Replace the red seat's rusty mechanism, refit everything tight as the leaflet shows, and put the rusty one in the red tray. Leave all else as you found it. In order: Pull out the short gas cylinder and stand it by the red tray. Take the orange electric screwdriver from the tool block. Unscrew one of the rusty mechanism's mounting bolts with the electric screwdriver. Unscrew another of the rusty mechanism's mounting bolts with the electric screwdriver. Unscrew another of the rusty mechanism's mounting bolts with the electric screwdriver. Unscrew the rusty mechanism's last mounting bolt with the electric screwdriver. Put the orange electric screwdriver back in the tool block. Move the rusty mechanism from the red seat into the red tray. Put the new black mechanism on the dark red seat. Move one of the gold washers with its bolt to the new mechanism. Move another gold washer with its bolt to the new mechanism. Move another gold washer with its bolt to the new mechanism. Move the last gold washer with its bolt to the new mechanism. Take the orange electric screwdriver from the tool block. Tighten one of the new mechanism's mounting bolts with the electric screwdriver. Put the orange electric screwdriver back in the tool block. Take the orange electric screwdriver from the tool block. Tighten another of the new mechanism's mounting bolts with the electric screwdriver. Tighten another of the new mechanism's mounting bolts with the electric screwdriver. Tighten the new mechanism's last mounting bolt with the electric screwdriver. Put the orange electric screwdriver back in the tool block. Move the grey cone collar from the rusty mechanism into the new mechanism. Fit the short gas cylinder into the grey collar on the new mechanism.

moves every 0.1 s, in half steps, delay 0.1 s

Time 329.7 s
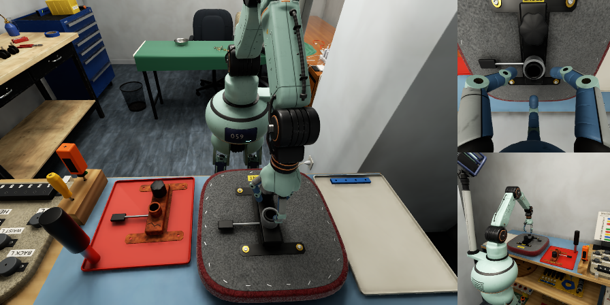C544 R532623333500600500588500453063t500460646i534519646m466520646e523512405

B501476500
B501471500
B500468500
B500466500
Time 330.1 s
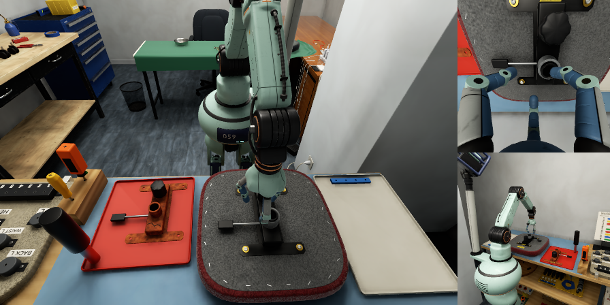C544 R522623333500600500588500453063t500460646i534519646m466520646e513512405

B501466500
B501466500
B501468500
B501471500
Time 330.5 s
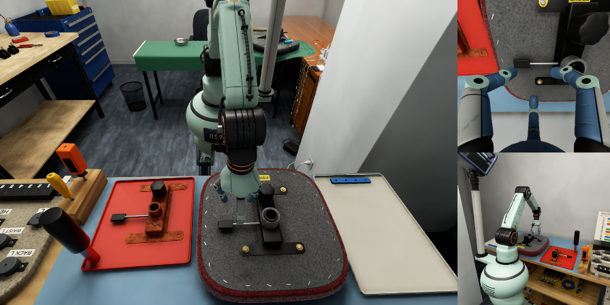C544 R506623332500600500588500453063t500460646i534519646m466520646e498512404

B500476500
B500481500
B500487500
B500493500
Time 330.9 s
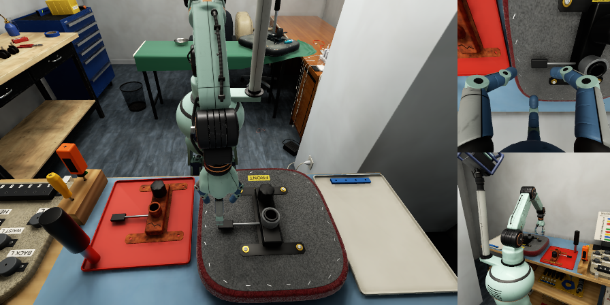C544 R495623332501600500588500453063t500460646i534519646m466520646e487512404

hold
hold
hold
hold
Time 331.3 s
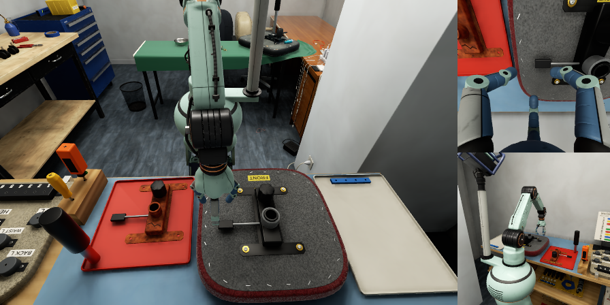C544 R494623332500600500588500453063t500460646i534519646m466520646e485512404

hold
R475492495t500491500i508505500m492504500
R449482489
R429474485
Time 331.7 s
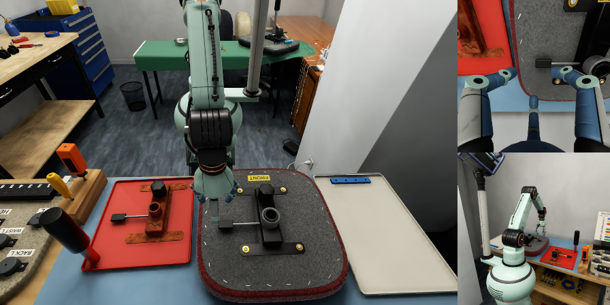C544 R492622331500600500588500453066t500459646i535520646m464521646e484512404

R418472483m497502500
R409470481
R406468482
R406468482
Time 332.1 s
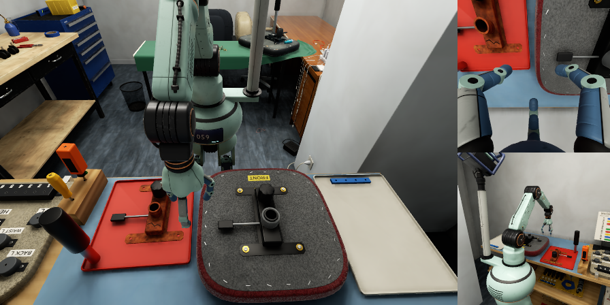C544 R474616328501600500588499453080t500452646i542524646m458524646e477511404

R404468480
R404468480
R406468479
R406466479
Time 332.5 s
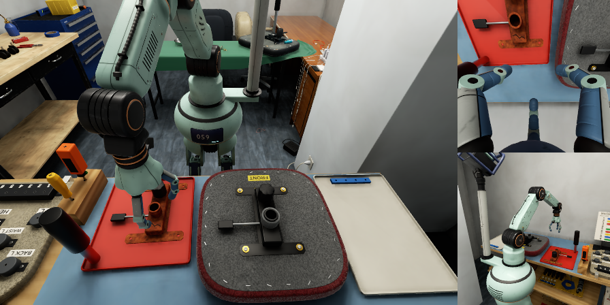C544 R454609324501600500588499453081t500452646i542524646m458524646e468513403

R406468482500500503500
R406468482
R404470480
R404470480
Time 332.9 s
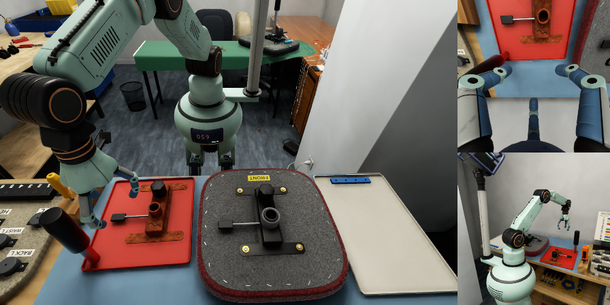C544 R433602320500600500588500453081t500452646i542524646m458524646e459518400

R409472481
R416478482
R426486483
R445498488
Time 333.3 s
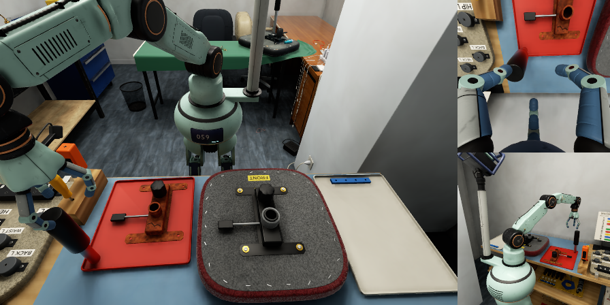C544 R413595316501600500588500453081t500452646i542524646m458524646e448529395

R465506492
R483506496
hold
hold
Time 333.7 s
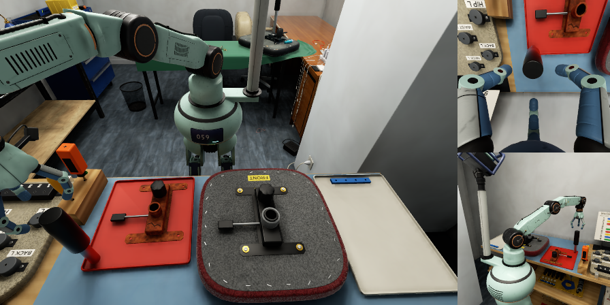C544 R404596314500600500588500453081t500452646i542524646m458524646e443539392

hold
hold
R499524504t500505500i496497500m504498500
R499550507
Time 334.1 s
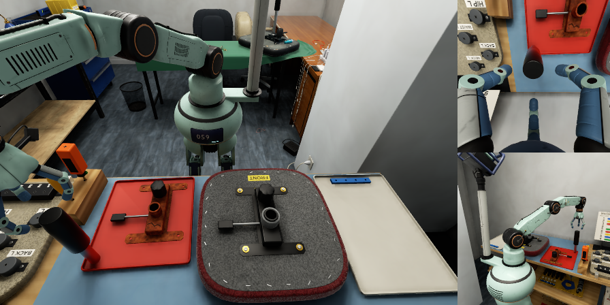C544 R404596314500600500588500453081t500452646i542524646m458524646e443538392

R499568507t500505500i496498500m504498500
R500574503t500505500i496498500m504498500
R500570500i496498500m504497500
R500562500
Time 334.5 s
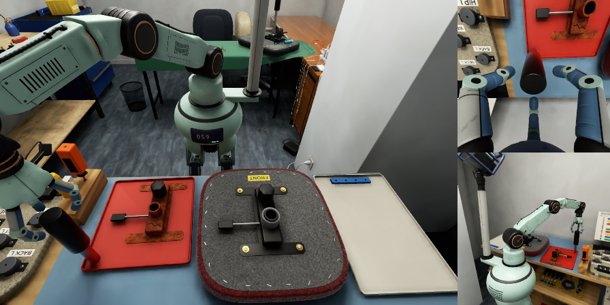C544 R404609315500600500588500453070t500457646i538522646m462522647e443537392

R500548500t500510498i487493497m513492497
R500534500t500503499i496498499m504498499
R500518500t500499501i501501501m499501501
hold
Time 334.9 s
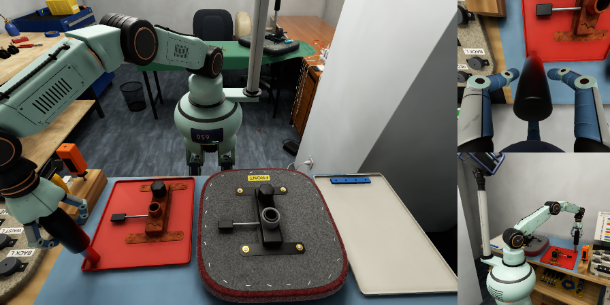C544 R404620315500600500588500453051t500465645i529517645m471516645e442540391

Rt500497501
Rm499501500
Rt500506500i495497500m505497500
Rt500505500i495497500
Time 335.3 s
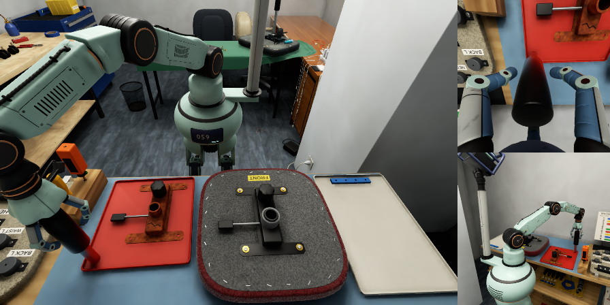C544 R404621315500600500588500453062t500461647i534520647m466519647e442540391

Rt500505500
Rt500505500i495497500m505497500
Rt500505500i495497500m505497500
Rt500505500i495497500m505497500
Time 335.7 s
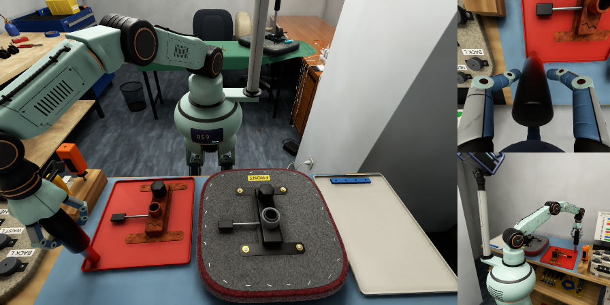C544 R404621315500600500588500453048t500468647i527516647m472516647e442540391

Rt500501500i495497500m501500500
Rt500506498i493496497m508496497
Rt500516494i481489491m521488491
Rt500526488i471483482m532482481
R500494500t500528487i468481480m534480479
R500466500
R500432500
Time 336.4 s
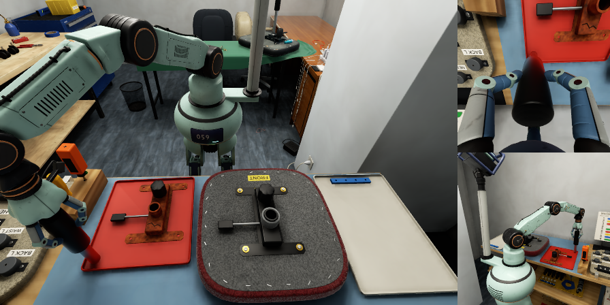C544 R404621315500600500588500453041t500471646i524514646m475515646e442540391

R502402501
R510390501
R545412506
R582440511
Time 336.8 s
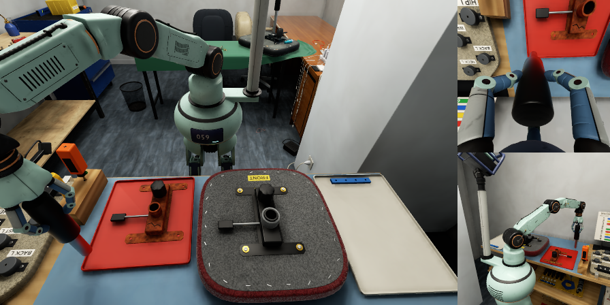C544 R405603315500600500588500453041t500471646i524514646m475515646e444536393

R604464516
R608474517
R608480517
R608478517
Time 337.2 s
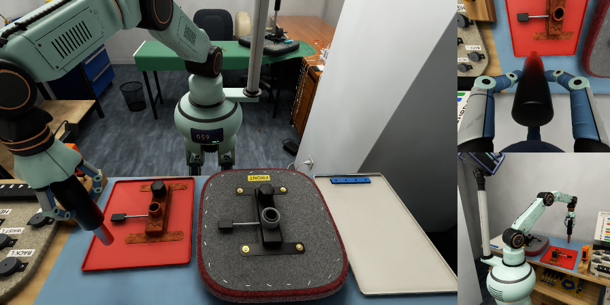C544 R425595318500600500588500453041t500471646i524514646m475515646e455521399

R610476518
R612476518i469482480m532479479
R611478517
R609478516
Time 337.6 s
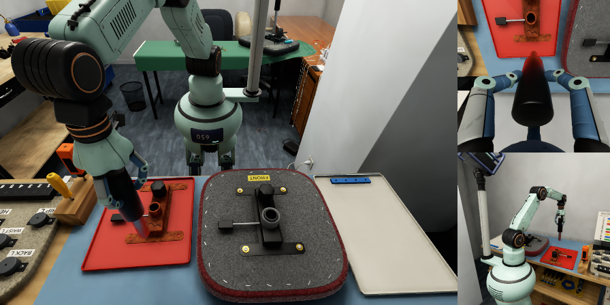C544 R449591321499600500588500453041t500471646i524514646m475515646e467511405

R607478516
R611478517
R611478517
R609478516
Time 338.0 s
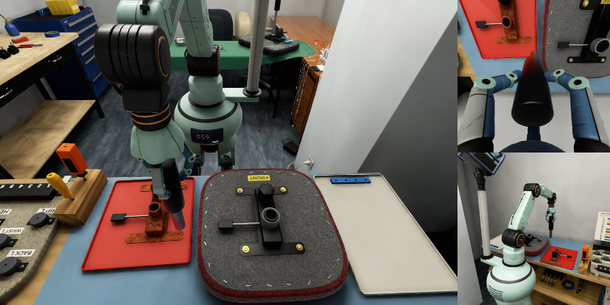C544 R473587325499600500588501453041t500471646i523514646m475514646e477506410

R607478516
R611476517
R609478516
R608480517
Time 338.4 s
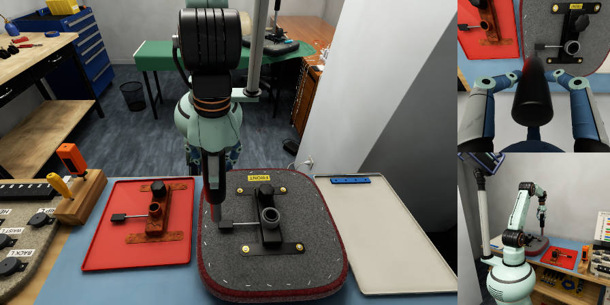C544 R497583328499600500588501453041t500471646i523514646m475514646e486504413

R604480516
R599478515
R583482512
R563486508
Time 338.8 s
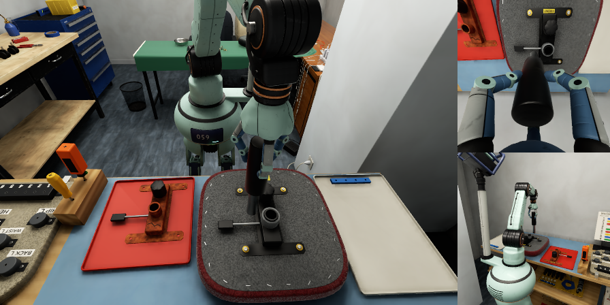C544 R520580331499600500588501453041t500471646i523514646m475514646e494505413

R545488506
R529490506
R515492504
hold
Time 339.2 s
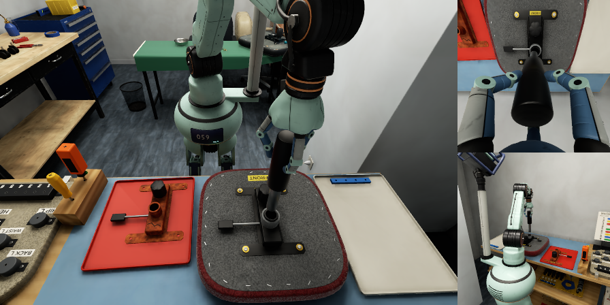C544 R531578333499600500588501453041t500471646i523514646m475514646e499507413

hold
hold
hold
R499518504
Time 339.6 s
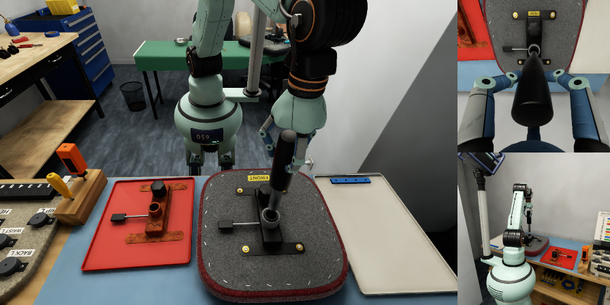C544 R532578333499600500588501453041t500471646i523514646m475514646e499507413

R499540507
R499536504
R500522503i470481481m532480480
R499512502
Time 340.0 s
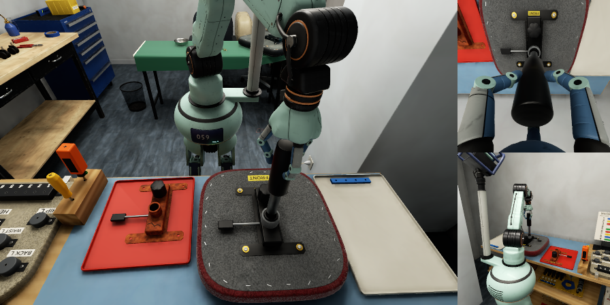C544 R532585333499600500588501453041t500471646i523514646m475514646e499507412

R500508500
R500506500
R500508500
R500510500
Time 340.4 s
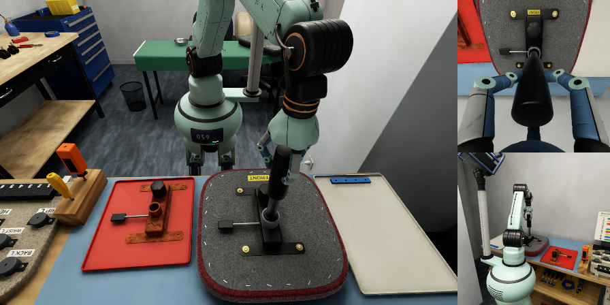C544 R532588333499600500588501453041t500471646i523514646m475514646e499508412

R500510500
R499504502
hold
hold
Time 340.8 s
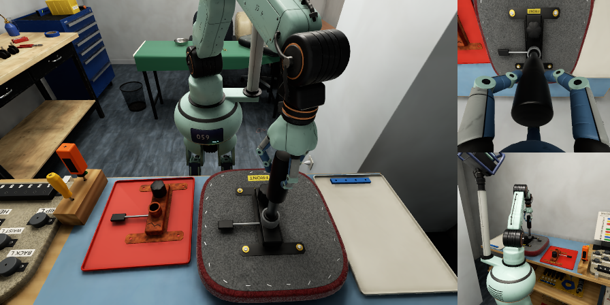C544 R532591333499600500588501453041t500471646i523514646m475514646e500508411

hold
hold
hold
hold
hold
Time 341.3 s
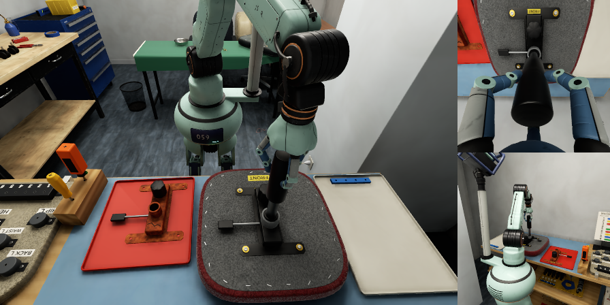C544 R532591333500600500588500453041t500471646i523514646m475514646e500508411

hold
R500506500
R500518500
R500520500
R499514502
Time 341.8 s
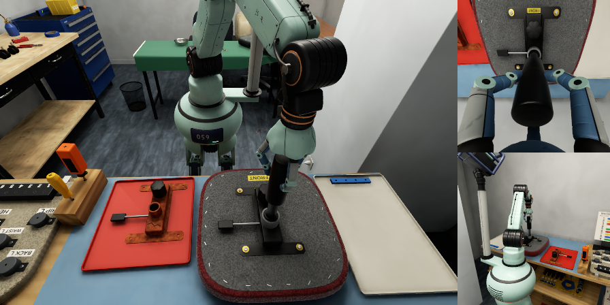C544 R532594333499600500588501453041t500471646i523514646m475514646e500509411

R500508503
R500506503
R499504502
R499506502
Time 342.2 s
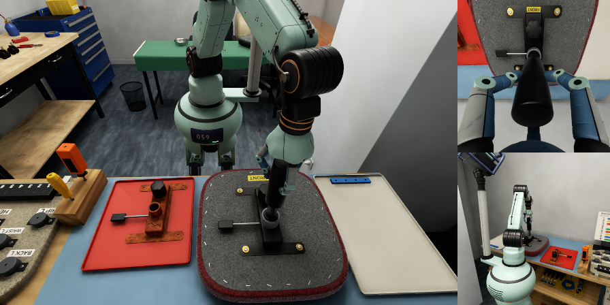C544 R532597333500600500588500453041t500471646i523514646m475514646e500509410

hold
R500506500
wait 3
R499510502t500521491i477484487m525483486
Rt500507498i492494497m509494497
Rt500499500i501500500m499500500
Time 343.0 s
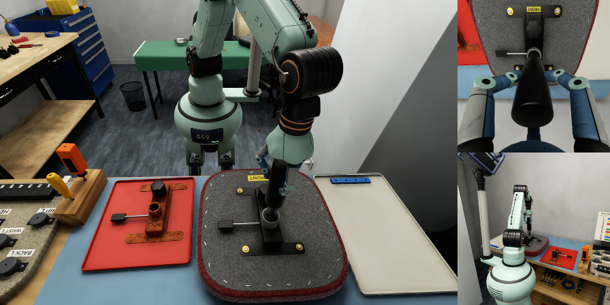C544 R532597333500600500588500453041t500471646i523514646m475514646e500509410

R500510500t500497500i503502500m498502500
Rt500495500i504502500m496502500
Rt500486500i513507500m488507500
Rt500489500
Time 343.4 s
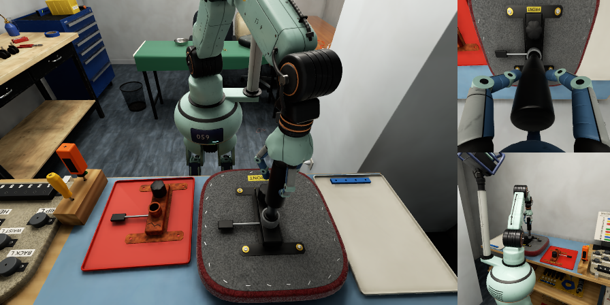C544 R532598333499600500588501453048t500468646i526516646m472516647e500510410

Ri509505500m493504500
Ri503502500
hold
R500496500
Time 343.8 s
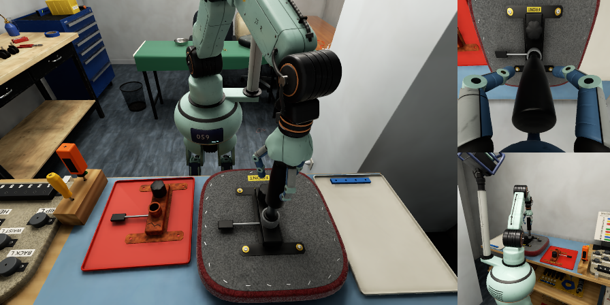C544 R532598333499600500588501453070t500457646i537522646m462522647e500510410

R500472500
R500444500
R500422500
R502410501
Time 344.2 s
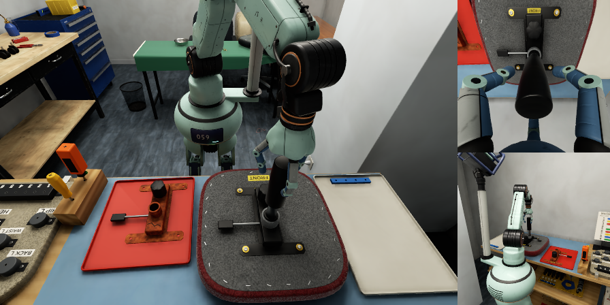C544 R532592333499600500588500453071t500457646i537522646m462522647e500508411

R501406511
R498412527
R496432554
R497456578
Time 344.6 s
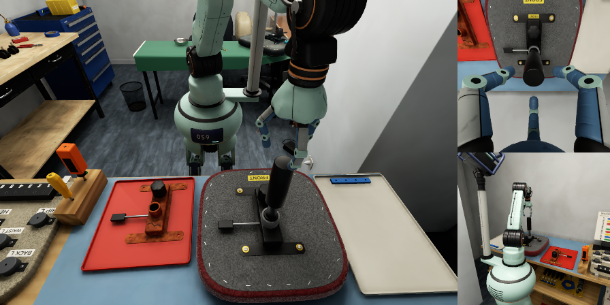C544 R532573336500600500588500453071t500457646i537522646m462522647e498504416

R496474583
R497482573
R498488556
R498492540
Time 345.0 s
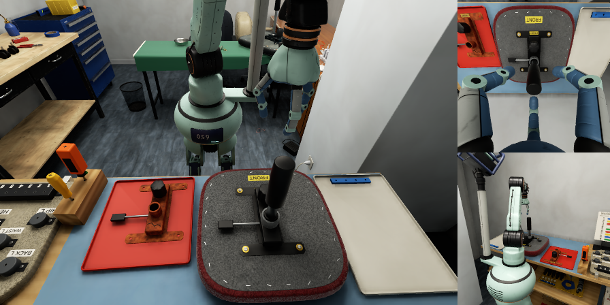C544 R531565353500600499588500453071t500457646i537522646m462522647e493495431

R498496522
hold
hold
hold
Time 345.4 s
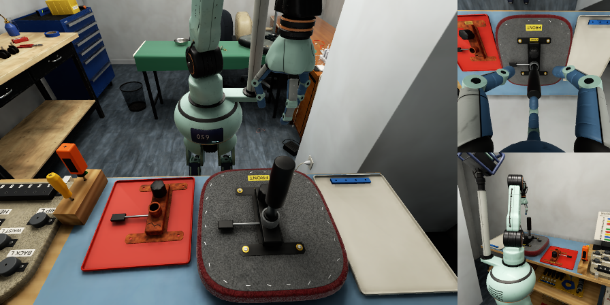C544 R531564358499600500588500453071t500457646i537522646m462522647e492493435

hold
hold
hold
hold
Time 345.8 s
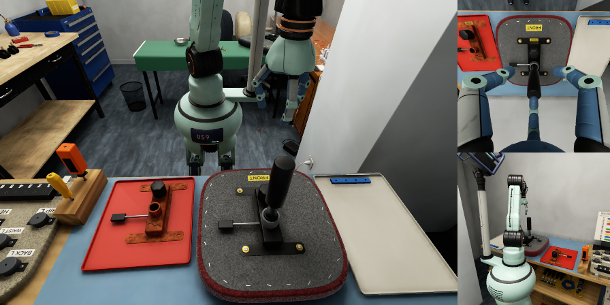C544 R531564358499600500588501453071t500457646i537522646m462522647e492493435

hold
hold
hold
hold
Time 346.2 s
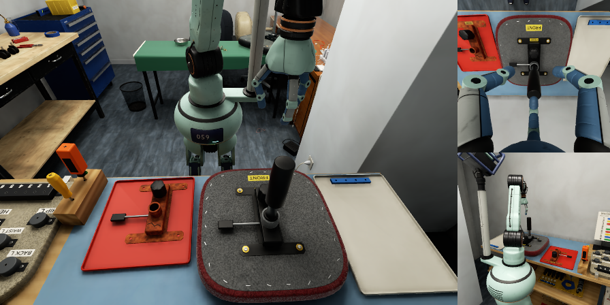C544 R531564358499600500588501453071t500457646i537522646m462522647e492493435

done
